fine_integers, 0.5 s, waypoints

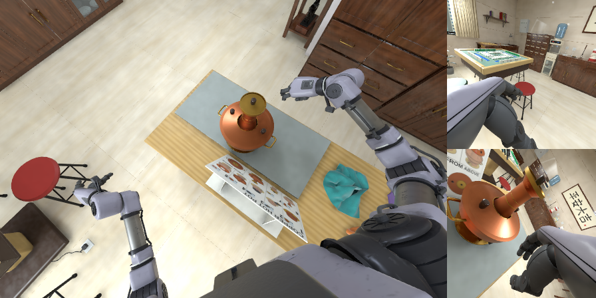R 495 -469 239, 30 -16 -94, 55 84 3, 38, tips 15 20 124, 23 73 125, 5 74 125, -11 40 66, -27 37 59. L 507 427 169, 69 -2 -72, -6 -100 -3, 96, tips 15 12 123, 26 -105 124, 5 -106 125, -16 -106 122, -40 -102 103. Base. Camera 208 -21 869, 29 -12 -95, -40 -92 0
49468,-46889,23926,8092,26767,-958,3792,1472,2032,12383,2281,7279,12505,500,7369,12485,-1134,4036,6573,-2698,3727,5909,50707,42712,16925,-29093,1046,-11693,9600,1503,1198,12309,2592,-10543,12443,500,-10620,12530,-1612,-10637,12167,-3972,-10203,10318,0,0,0

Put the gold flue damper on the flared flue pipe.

done
